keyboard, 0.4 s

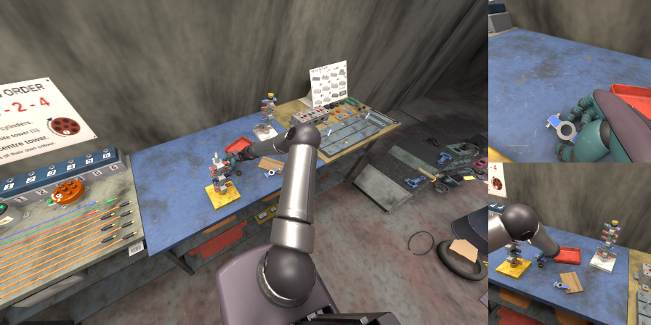R -101 772 642, -41 86 -29, -57 0 82, 23, tips 15 20 124, 15 74 126, 7 43 72, -10 40 62, -22 39 56. Base. Head -19 48. Camera 1638, 0 75 66, 100 0 0

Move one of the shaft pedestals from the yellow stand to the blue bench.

> d2 r41 s2 z6 thumb 0 -6 0 index 0 5 0 ring 0 0 2 little 0 1 1
